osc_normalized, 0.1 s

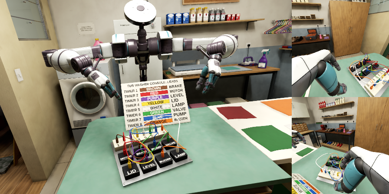R 633 -208 261, -14 55 -82, 97 25 0, 35, tips 21 20 153, 22 96 154, 9 55 93. L 688 237 267, 1 -49 -87, -100 0 -1, 34, tips 21 -20 154, 21 -96 155, 9 -54 93. Base. Camera 1442 -127 536, -93 8 -35, 11 99 -7

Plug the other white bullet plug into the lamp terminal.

done
